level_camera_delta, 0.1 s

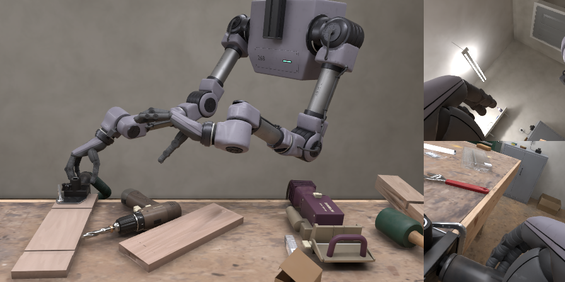R -385 479 1110, 3 94 -33, -99 -1 -11, 41, tips 20 16 124, 23 70 125, 5 73 126, -13 73 121, -33 69 109. L -142 284 943, -84 53 -9, 53 79 -31, 96, tips 15 12 123, 26 -105 124, 5 -106 125, -16 -106 122, -40 -102 103. Base. Camera 511, 2 28 96, 100 -6 0

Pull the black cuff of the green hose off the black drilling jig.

R503502498500500500513t496498500i501512499m500512499r499514500l498509501 L501500500 B500500500
